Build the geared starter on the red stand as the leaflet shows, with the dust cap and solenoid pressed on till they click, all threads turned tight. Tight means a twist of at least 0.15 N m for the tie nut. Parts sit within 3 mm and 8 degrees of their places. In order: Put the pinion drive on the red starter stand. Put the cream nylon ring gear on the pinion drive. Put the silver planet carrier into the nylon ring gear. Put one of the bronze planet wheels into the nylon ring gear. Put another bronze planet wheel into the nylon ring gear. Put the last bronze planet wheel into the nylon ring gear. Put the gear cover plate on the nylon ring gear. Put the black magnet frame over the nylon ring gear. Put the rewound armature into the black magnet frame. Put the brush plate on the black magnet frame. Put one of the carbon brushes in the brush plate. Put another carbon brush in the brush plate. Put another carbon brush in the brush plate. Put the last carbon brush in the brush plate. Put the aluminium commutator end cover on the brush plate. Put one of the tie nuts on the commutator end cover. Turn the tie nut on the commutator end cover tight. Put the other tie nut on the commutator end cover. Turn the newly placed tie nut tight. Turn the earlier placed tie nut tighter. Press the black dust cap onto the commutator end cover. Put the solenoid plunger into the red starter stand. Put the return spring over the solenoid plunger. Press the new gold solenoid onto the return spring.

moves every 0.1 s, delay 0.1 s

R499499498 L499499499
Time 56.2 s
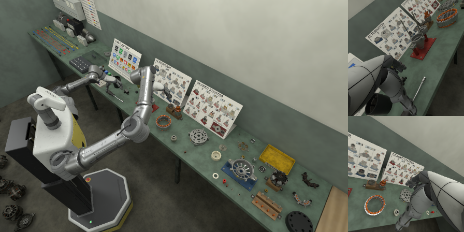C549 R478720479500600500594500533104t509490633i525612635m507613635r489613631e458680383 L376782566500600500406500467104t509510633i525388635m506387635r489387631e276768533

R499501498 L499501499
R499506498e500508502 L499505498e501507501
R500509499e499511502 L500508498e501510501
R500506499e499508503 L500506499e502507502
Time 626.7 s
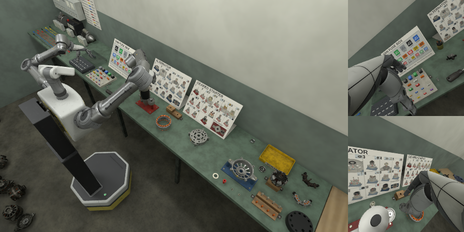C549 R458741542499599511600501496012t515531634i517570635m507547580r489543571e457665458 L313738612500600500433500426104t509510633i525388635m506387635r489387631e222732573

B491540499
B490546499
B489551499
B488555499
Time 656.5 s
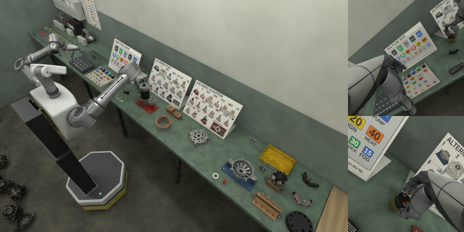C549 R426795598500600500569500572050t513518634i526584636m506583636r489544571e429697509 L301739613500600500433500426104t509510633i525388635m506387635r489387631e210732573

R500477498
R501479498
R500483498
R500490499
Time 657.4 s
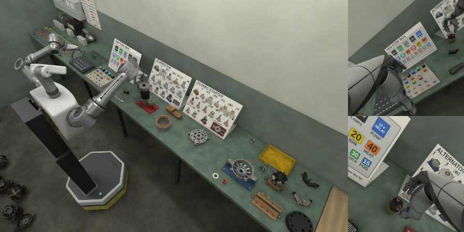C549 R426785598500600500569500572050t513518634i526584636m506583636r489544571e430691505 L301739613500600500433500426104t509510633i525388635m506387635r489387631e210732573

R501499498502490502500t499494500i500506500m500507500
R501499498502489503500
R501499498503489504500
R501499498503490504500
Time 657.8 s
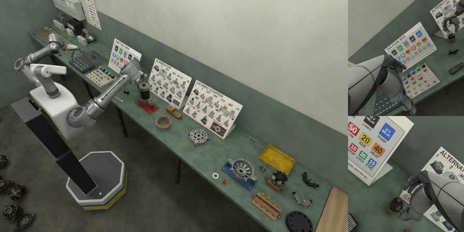C549 R426785598497600502559500581061t512513634i526589636m507590636r489544571e435692502 L301739613500600500433500426104t509510633i525388635m506387635r489387631e210732573

R500500498502492503500
R500499498501493502500
hold
hold
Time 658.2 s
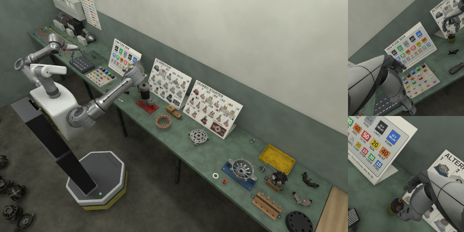C549 R426785598492600504547500588062t512512634i526590636m507590636r489544571e440696498 L301739613500600500433500426104t509510633i525388635m506387635r489387631e209732573

hold
R499506499501498501500
R499513499501496502500
R500515499
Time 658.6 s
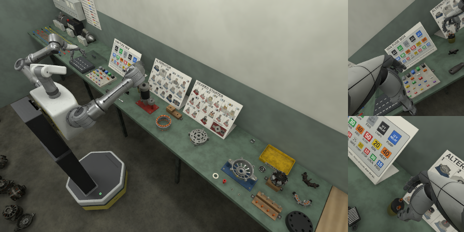C549 R426786598492600505545500589062t512512634i526590636m507590636r489544571e441697497 L301739613500600500433500426104t509510633i525388635m506387635r489387631e209732573

R501514499
R500513498500499500500
R499513498
R499513499e496507506
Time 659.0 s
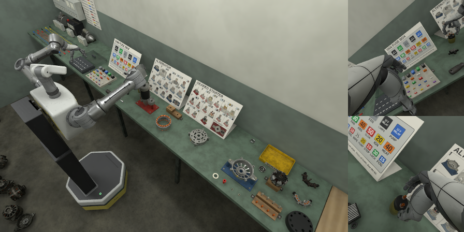C549 R426794598490599504543500590062t512512634i526590636m507590636r489544571e442703498 L301739613500600500433500426104t509510633i525388635m506387635r489387631e209732573

R499512499e496507506
R500506498
hold
R500499498
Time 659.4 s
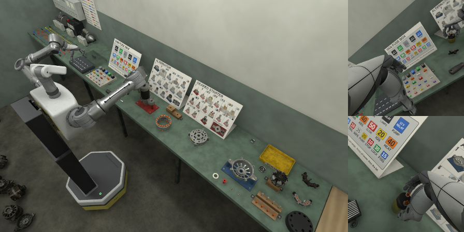C549 R425798598490599504542500591062t512512634i526590636m507590636r489544571e441704500 L301739613500600500433500426104t509510633i525388635m506387635r489387631e210732573

Rt501503500i500498500m500498500
Rt501506500i500495500m500495500
Rt501506500m500495500
Rt501505500i500495500m500494499
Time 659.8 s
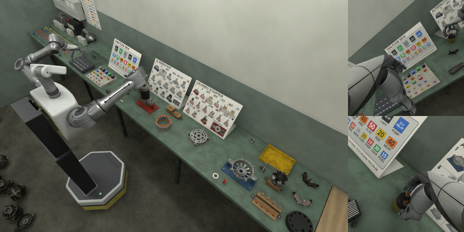C549 R425798598490599504543500590055t513516634i526586636m507587636r489544571e441704500 L301739613500600500433500426104t509510633i525388635m506387635r489387631e210732573

Rt501504500i500495500m500494499
Ri500495500m500495500
Rt500498500i500494500m500496500
Ri500494500m500496500
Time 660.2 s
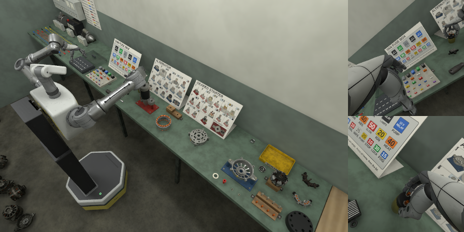C549 R425798598490599504543500590045t513519634i526580636m506580635r489544571e441704500 L301739613500600500433500426104t509510633i525388635m506387635r489387631e210732573

Ri500494500m500495500
Rt500501500i500499500m501500500
Rt501517498i499492498m500494498r500500498
Rt503533492i498485496m500487495r500500497
Rt504542486i498479493m499481492r500500497
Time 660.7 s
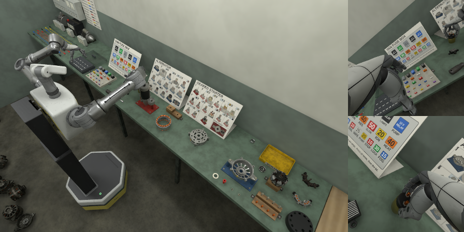C549 R425798598490599504543500590041t514520634i526576636m507578635r489544570e441704500 L301739613500600500433500426104t509510633i525388635m506387635r489387631e210732573

Rt504540486r500500497
Rt504541485i497477492m499479492r500500497
Rt504541486i496477493r500500497
Rt504541485r500500497
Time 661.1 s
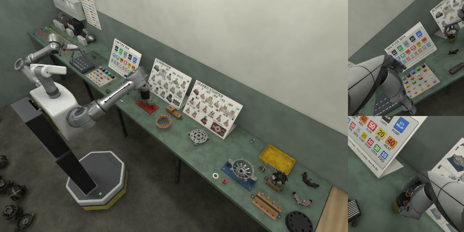C549 R425798598490599504543500590038t514522634i527575635m507577635r489544567e441704500 L301739613500600500433500426104t509510633i525388635m506387635r489387631e210732573

Rt504541485r500501497
Rt504542485r500501497
R500497498t504542485
R500486498t504542485r500501498
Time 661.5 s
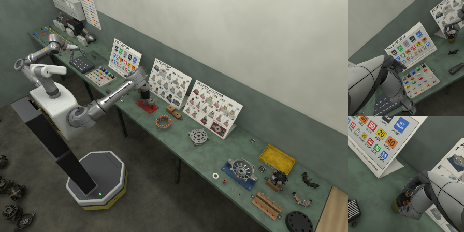C549 R425798598490599504543500591039t514521634i526575635m507577635r489544563e441704500 L301739613500600500433500426104t509510633i525388635m506387635r489387631e210732573

R500473499t504542485
R500459499t504542485r499501499
R499449498t504542485r499501499
R500445497t504542485
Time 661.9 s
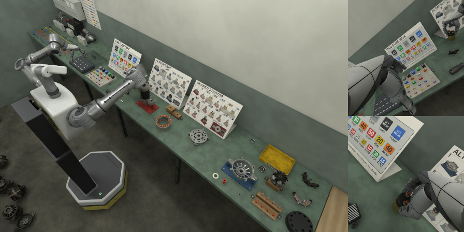C549 R426786598490599504543500590039t514521634i525575636m507577635r489546561e442696496 L301739613500600500433500426104t509510633i525388635m506387635r489387631e209732573

R500445498t504542485m499479493
R500444498t503542485
R500444498t503542485e497478491
R502445494500501500500t503542485e496477490
